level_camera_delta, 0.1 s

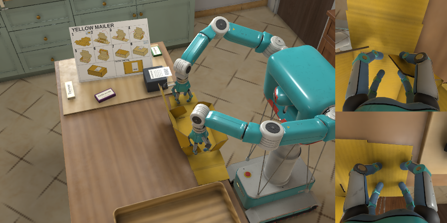R 51 1314 1312, 0 100 1, 50 0 87, 55, tips 0 -34 123, 34 0 123, 0 34 123, -36 0 123. L 117 1290 967, 1 100 -4, -39 -3 -92, 50, tips 0 32 123, 31 0 123, 0 -31 123, -31 0 123. Base. Camera 1329, -1 73 68, 100 2 0

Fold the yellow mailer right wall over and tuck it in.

R501511501501500499501t500500499i504500501m500500500r494500502 L498496491503514506503t500501501i502500500m500498500r498500500 B500500500
